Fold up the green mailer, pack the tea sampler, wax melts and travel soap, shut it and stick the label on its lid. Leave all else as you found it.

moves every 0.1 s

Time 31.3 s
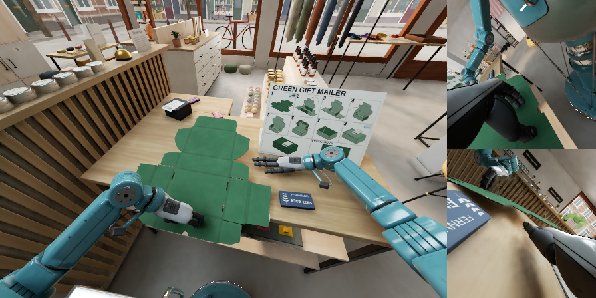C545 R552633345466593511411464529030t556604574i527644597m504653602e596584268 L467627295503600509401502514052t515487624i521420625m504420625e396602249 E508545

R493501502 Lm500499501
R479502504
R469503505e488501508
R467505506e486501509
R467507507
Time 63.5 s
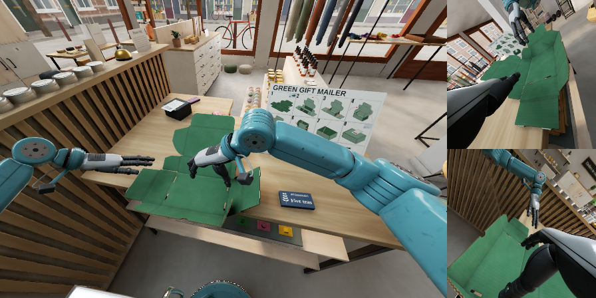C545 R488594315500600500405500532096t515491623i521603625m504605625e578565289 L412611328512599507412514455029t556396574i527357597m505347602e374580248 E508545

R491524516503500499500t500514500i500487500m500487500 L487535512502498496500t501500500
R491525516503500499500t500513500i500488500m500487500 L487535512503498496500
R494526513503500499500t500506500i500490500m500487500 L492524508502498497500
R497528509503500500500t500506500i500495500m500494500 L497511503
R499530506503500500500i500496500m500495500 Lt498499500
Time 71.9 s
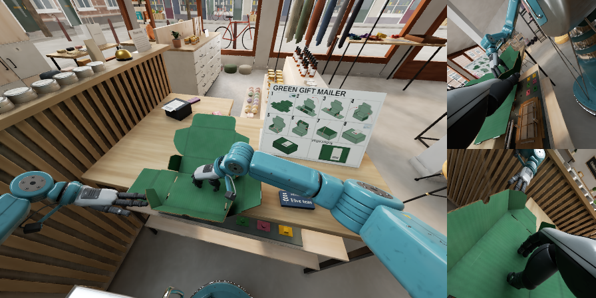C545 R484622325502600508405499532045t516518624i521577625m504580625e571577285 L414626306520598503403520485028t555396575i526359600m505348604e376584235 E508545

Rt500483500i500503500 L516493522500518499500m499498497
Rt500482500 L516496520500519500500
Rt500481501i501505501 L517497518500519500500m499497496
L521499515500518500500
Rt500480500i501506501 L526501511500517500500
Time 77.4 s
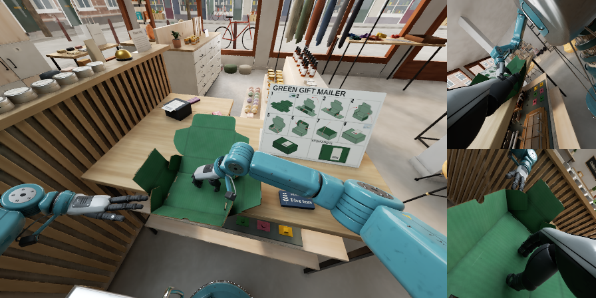C545 R484622325502600508405499532049t516516624i521579625m504580625e571577286 L414626299538592508409539482032t555396575i527357596m505342596e380586225 E508545

Ri501500500 L500484488500506496500m500503505
Rt497491500 L505477501499512498500m499504506
Ri500501501 L509473511500516500500e484486530
L513470517500517502500e483483538
Rt497491500 L518470520501514504500e486483538
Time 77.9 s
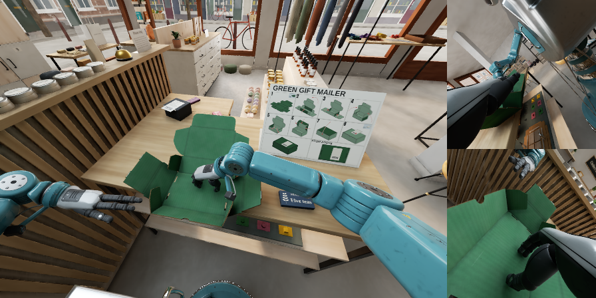C545 R484622325502600508405499532049t516515624i521579625m504580625e571577285 L416615298541591502409541499030t555396575i527357596m504346602e375581233 E508545

Rt497491500 L525472525504507508500e489484532
Rt497490500i501503500 L531474528506500512500
L534475530507497513500
L534476530508497513500
Ri501503501 L533477529508497512500
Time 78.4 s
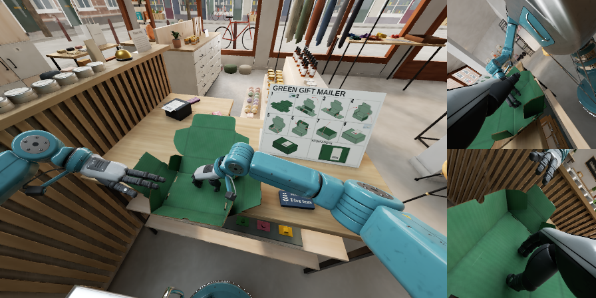C545 R484622325502600508405499532049t515515624i521579625m504580625e571577285 L432600313521597508402521508030t555396575i527357596m504346602e370570251 E508545

Rt496489501 L532478528508496512500e508494541
Ri501504501 L533478530508496512500e521510548
L532479528507497511500
L521486519505498507500
Rt498494500
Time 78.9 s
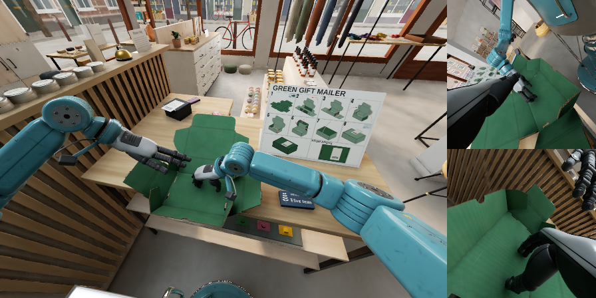C545 R484622325502600508405499532055t514510625i521579626m504580625e571577285 L445590325501598520400500504030t555396575i527357596m504346602e378571273 E508545

Rt499496500i500504500
Rt499497500
Rt500498500
Lt504502501i499502503m500501501
Rt501499500 Lt520521513i498510511m500508507
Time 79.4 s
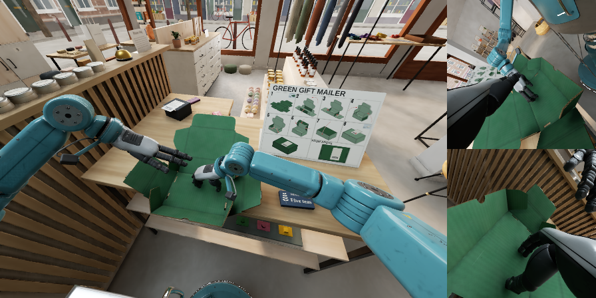C545 R484622325502600508405499532055t513510625i521580625m504580625e571577286 L446589326501598521400500504030t558398575i526358598m504347603e378571273 E508545

Lt520551531i496519518m500520516
Rt501500500 Lt497578545i496527521m500535520
Lt453591538i496527517m500535516
Rt502501500 Lt442571520i498520511m500524508
Lt455540504m500514502
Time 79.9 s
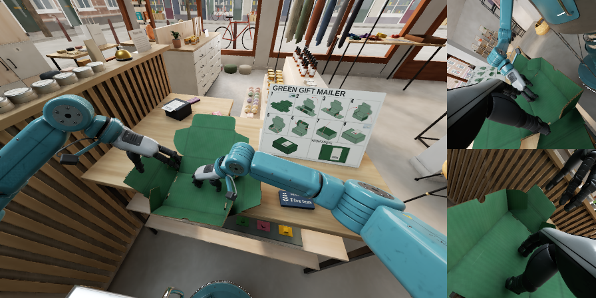C545 R484622325502600508405499531055t514510624i521581625m504580625e572577285 L446589326501598521400500504096t528501626i521392623m504389625e378571273 E508545

Rt502502500 Lt480518497m500506500
Rt502503500 Lt492503499i500501500m500504500
L501503506497501500500t497494500i500505501m500507500
Rt503504501 L501505512494502501500t498488500i500509500m500512500
L502507517493502501500t500488500i500508500m500512500
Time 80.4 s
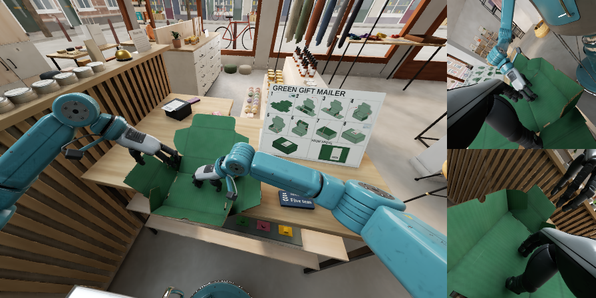C545 R484622325502600508405499531055t514511624i521581625m504580625e572577285 L446590327500599517400500505087t515503625i521402627m504400625e380572276 E508545

Rt503505501 L502508518493502501500t500490500i500506499m500512500
L502508518492502501500t500488500i500508499m500512500
Ri499501501 L502507518492502501500t500488500i500510500m500512500
Rt503505500 L502508518492502501500t500489500i500510500m500512500
Rt504506500 L502508518493502501500t500490500i500511500m500512500
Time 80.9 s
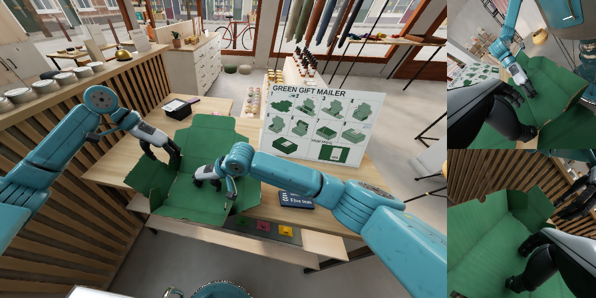C545 R484622325502600508405499531055t514511625i521581626m504580625e572577285 L448594336499600502400499510050t515485625i521418626m504420625e389573286 E508545

L502508518493502501500t500492500i500511500m500507500
Rt504507500 L502508518492503501500t500498500i500505500m500505500
L502508517492503500500t500498500i500505500m500503500
Ri499500500 L502508518493502500500t500497499i500504499
Rt505508500 L502509518493502501500t501485497i500511498m500505499
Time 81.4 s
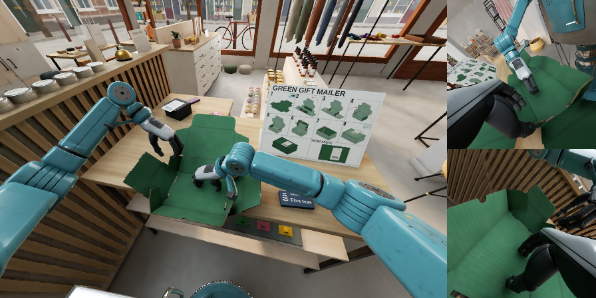C545 R484622325502600508405499531055t514511624i521581626m504580625e572577285 L449598344498599488401500514034t515478624i521429625m504428625e399572295 E508545

L502508518493502501500t500497499i500503499m500502499
L502508518492502501500t500503501i500498501m499500500
Rt505509500i500499500 L502508518492502501500i500495501
Rt506509500 L502512512495502501500m500499501
Rt506510500 L501518503498501501500
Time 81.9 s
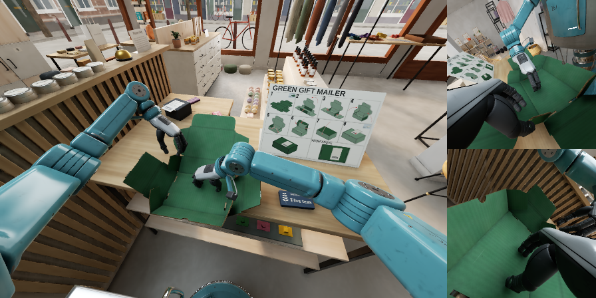C545 R484622325502600508405499531055t514512624i522582625m504580625e571577285 L450602351496597476402500518034t515478625i521429625m504429625e410567304 E508545

Ri499498500 L500521497
L499522496
Rt506510499i499497500 L500522497
Rt506511499 L500523496
L500517497
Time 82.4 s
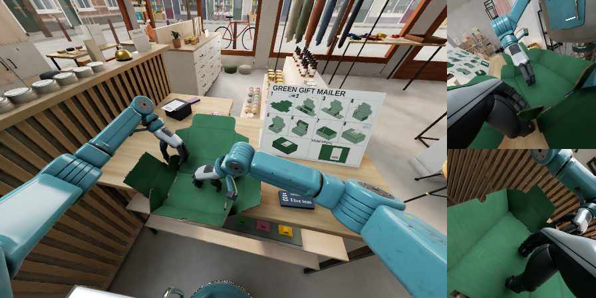C545 R484622325502600508405499531055t514512624i521582625m504580625e572577286 L450613348495597476402500518034t515478625i521428625m504429626e410573301 E508545

L500509499
Rt506512500i499496501
L500501502
Ri499495500
Ri499495500
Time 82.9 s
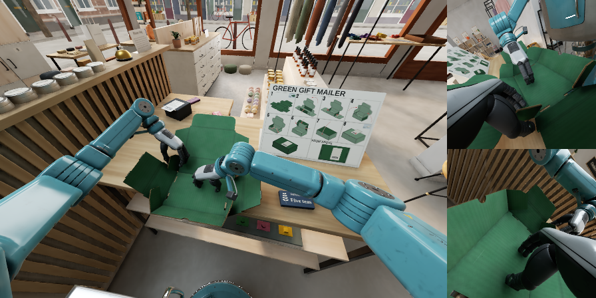C545 R484622325502600508405499531051t516514624i521581626m504580625e572577286 L450614348496597476402500518034t515478625i521428625m504429626e410574300 E508545

Lt500495500i500503500m500504500
Lt500493500i500505500m500506500
hold
Rt501505499 Lt500494500i500505500m500506500
Rt500503500 Lt500495500i500505500m500506500
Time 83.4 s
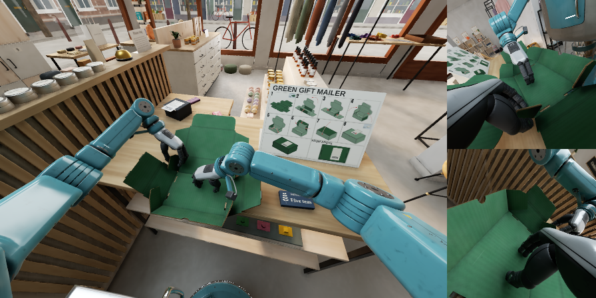C545 R484622325502600508405499531046t519519624i521580625m504580625e571577286 L450614348496597476402500518020t516470625i521434625m504436626e410574300 E508545

Rt499502500 Lt500495500i500505500m500506500
Rt499500500i500496500 Lt500495500i500505500m500506500
Rt498499500 Lt500495500i500505500m500506500
Rt498498501 Lt499495500i500505500m500506500
Rt497497501 Lt499495500i500505500m500506500
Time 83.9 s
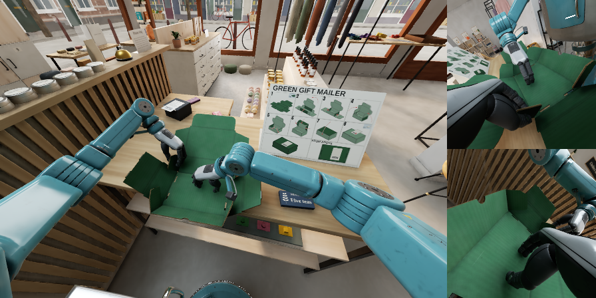C545 R484622325501600508405499531047t518518624i521580625m504580625e572577285 L450614348496597476402500518006t515464625i521441626m504444626e410574300 E508545

Rt496497501 Lt500498500i500505500m500501500
Rt496495501 Lt500500499i500506500m500500499
Rt495495501i501497500 Lt500498499m500503499
Rt495494501 Lt501487496i500505497m500507497
Rt494493501i501498500 Lt502479493i499509495m500509496
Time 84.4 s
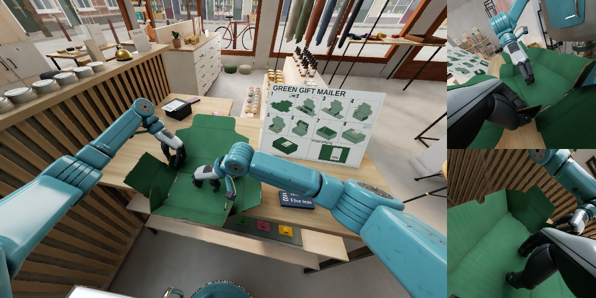C545 R484622325502600508405499532047t518518624i521579625m504580625e571577285 L450614348496597476402500518000t515462624i521448625m504445626e410574300 E508545

Rt494492501 Lt503474490i499512494m501511495
Rt493491500 Li499513494
Lm501512494
Rt492490500i501499500 Lt503478491
Rt492490500
Rt491489500i501500500
hold
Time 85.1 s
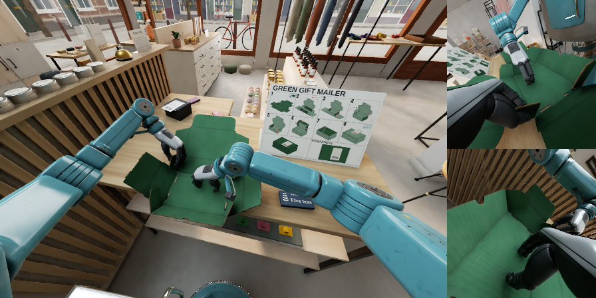C545 R484622325502600508405499532047t517517624i521578625m504580625e571577285 L450614348496597476402500518000t515459624i521448625m504445626e410574300 E508545

Rt491488500i502501500 L499501499504500500500
Rt491488500 L499500494511500498500
Rt490487500i501501501 L498500490516500497500
Ri501502501 L498500489517500497500
Rt491487500 L499501489517500497500
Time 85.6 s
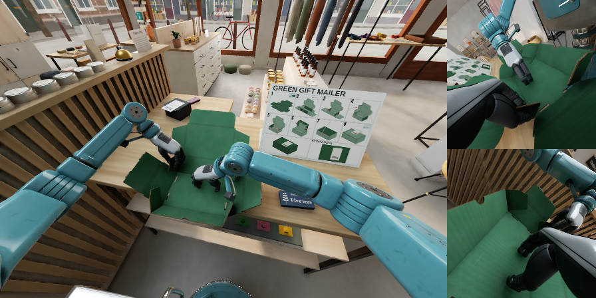C545 R484622325502600508405499532050t514514624i522579625m504580625e571577285 L450614345499600493402500518000t515459624i521448625m504445626e400578292 E508545

Ri500502501 L499502489517500497500
Rt497492499 L499503489517500497500
Rt500495500 L499504489517500497500
Rt502497500 L499505489517500497500e476502469
Rt503499500i499502500 L499506489517500497500e477500468
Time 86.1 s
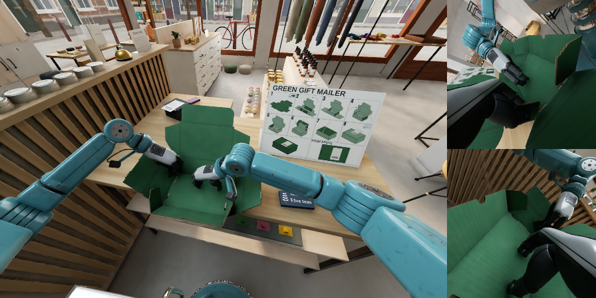C545 R484622325500600508405498531059t508506624i522580626m504580625e572578285 L450614340504596528402499518000t515459624i521448625m504446626e387581277 E508545

Rt505501500i499502500 L499507490517500496500
Rt506503501 L499508490517500496500
Rt507505501i498502501 L499510490517500497500
Rt508506501 L499511490517500497500
Rt509507501 L499509493513501498500
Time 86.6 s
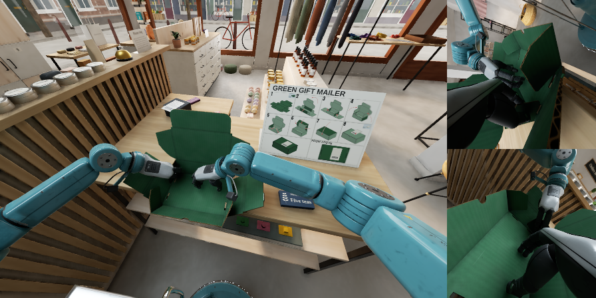C545 R484622325501600508405498531059t510507624i522581625m504580625e572577285 L450617337510582557402500517000t515459624i521447625m504447626e378581261 E508545

Rt509508501 L499507497
Rt509509501i498501500
Rt509509501 L499504500499500500500
Rt509509500
R504513501t508509500i498500500
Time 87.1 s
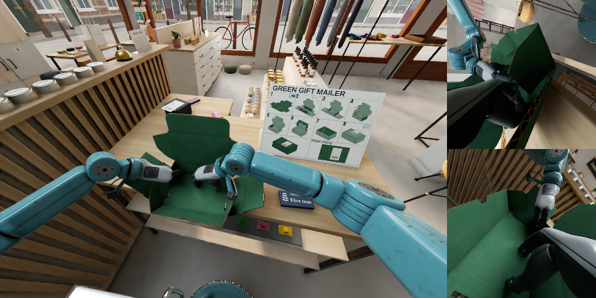C545 R484622325502600508405499531056t515510625i521582625m504580625e572577286 L449617336511578561402500518000t515459624i521447625m504447626e377581258 E508545

R504498498501500499500t507510500i498499500
R504481496502499499500e508490504
R502465494502499500500t501503500i500497500e508482507
R502458493502498500500t496496500i501499500
R502458493502497499500t495495500
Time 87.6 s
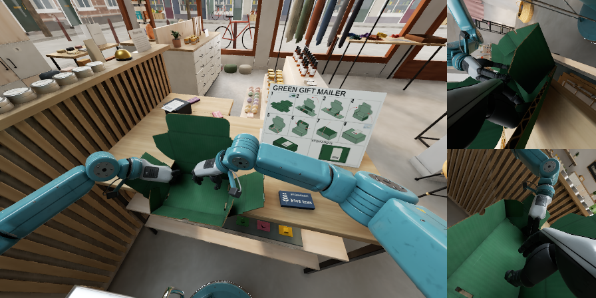C545 R486610322503599511404500529047t520518625i520581625m504580625e575571287 L449617336511578561402500518000t515459624i521447625m504447626e377581258 E508545

R505462490502497499500t495495500
R512473480503497499500
R520485469503496499500
R525493463503496499500
R526497461502496499500
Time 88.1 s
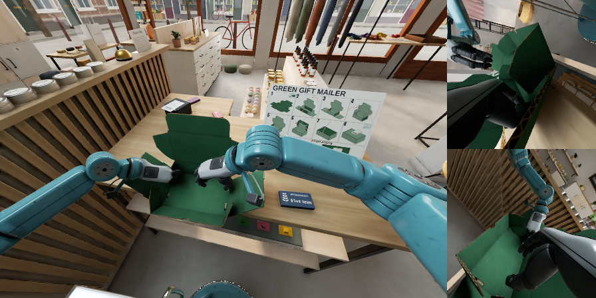C545 R493598310503599517403500522052t515514625i521581625m504580625e584567286 L449617336511578561402500518000t515459624i521447625m504447626e377581258 E508545

R527499460502496499500
R524499463502496499500
R515500477
hold
hold
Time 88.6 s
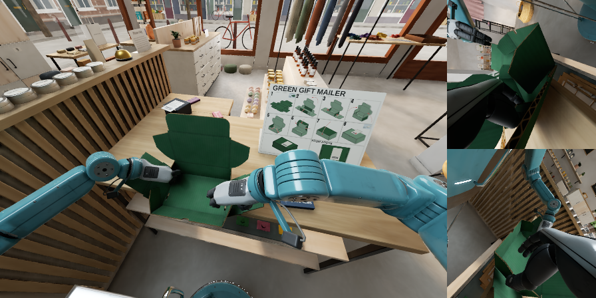C545 R503597296504598520402500518052t515514625i521581625m504580625e594567280 L449617336511578561402500518000t515459624i521447625m504447626e377581258 E508545

hold
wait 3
R499500501
hold
hold
R500502501t500501500
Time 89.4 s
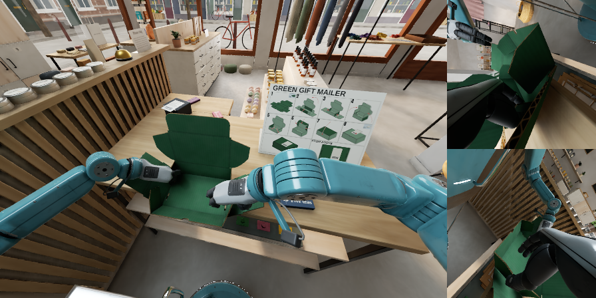C545 R502597296504598520402500518052t515514625i521581625m504580625e594567281 L449617336511578561402500518000t515459624i521447625m504447626e377581258 E508545

R500509503t500505500i501495500m500495500
R500517504
R500521505t500505500i500495500m500495500
R499522505t500505500i500495500m500495500
R499522505t500505500i500495500m500495500
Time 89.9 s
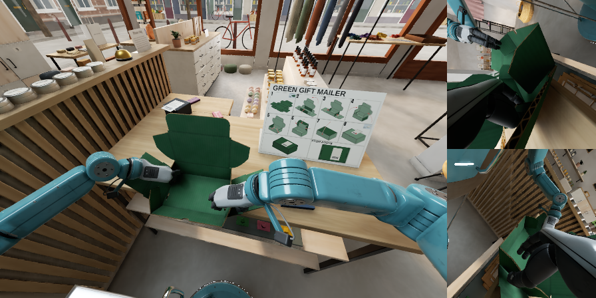C545 R502606298504598520402500518039t515520625i521574625m504573625e594572278 L449617336511578561402500518000t515459624i521447625m504447626e377581258 E508545

R499520505t500504500i500495500m500495500
R499513503t500505500i500495500m500495500
Rt500505500i500495500m500495500
Rt500505500i500495500m500495500
Rt500506500i500494500m500495500
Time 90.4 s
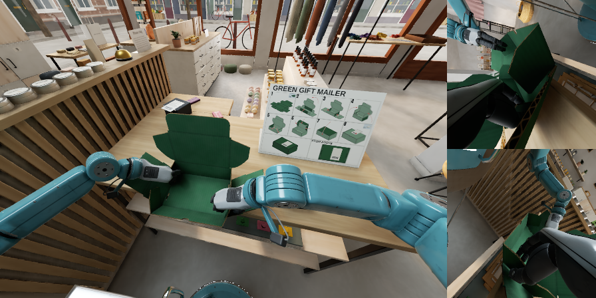C545 R502611299504598520402500518024t515527625i521566626m504566625e594574277 L449617336511578561402500518000t515459624i521447625m504447626e377581258 E508545

Rt500506500i500494500m500495500
Rt500505500i500494500m500495500 Lt502478490
Rt500506500i500494500m500495500
Rt500506500i500494500m500495500
Rt500506500i500494500m500495500
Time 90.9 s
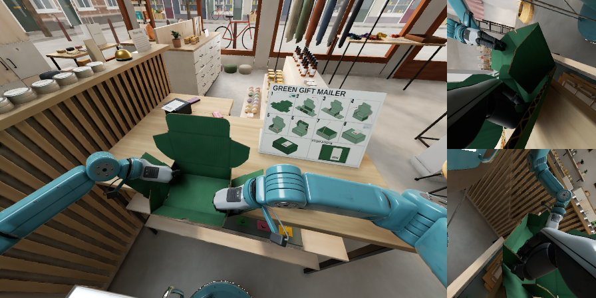C545 R502610299504598520402500518009t516535625i521558626m504559625e594574277 L449617336511578561402500518000t515459624i521447625m504447626e377581258 E508545

Rt500506500i500494500m500495500
Rt500506499i500494499m500495500
Rt500501499i500498499m500495500
R500501501t500507498i499494498m500500499
Rt501515495i499490496m500499498
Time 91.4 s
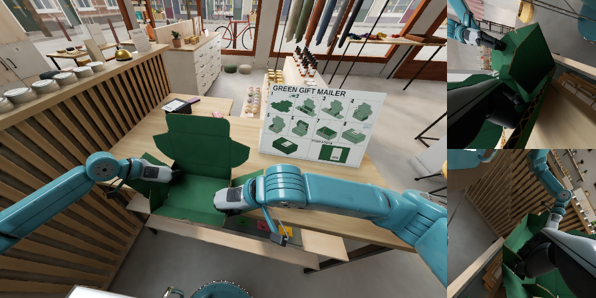C545 R502610299504598520402500518001t516538625i521555626m504552625e594574277 L449617336511578561402500518000t515459624i521447625m504447626e377581258 E508545

Rt502522492i498485494m500497497
Rt502521492i498484494
Ri499483493
hold
R501501502498500500500
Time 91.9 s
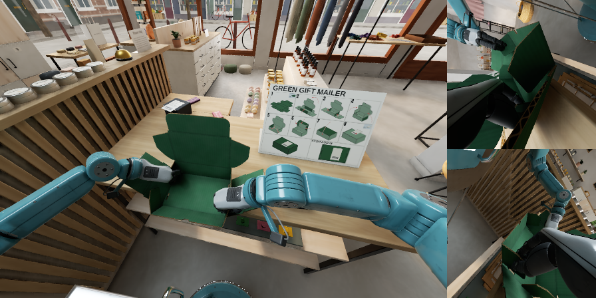C545 R502610299503598520402500518000t517540625i524554626m504552623e594574277 L449617336511578561402500518000t515459624i521447625m504447626e377581258 E508545

R501501506492499501500t500520492i497484493 L500504499499499500500
R501502510487499502500
R500503512485500502500
R500504512485500502500
R500504512485500502500
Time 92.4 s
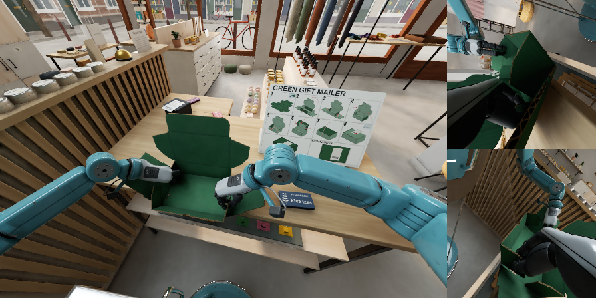C545 R502611304500600497402500518000t517540625i525553626m504552623e593573279 L450617336511578561402500517000t515459624i521447625m504447626e377581257 E508545

R500505512485499503500
R500506511485499503500
R500507511485500502500
R500508511485500502500 L500504500
R500509513485500502500 L501504502
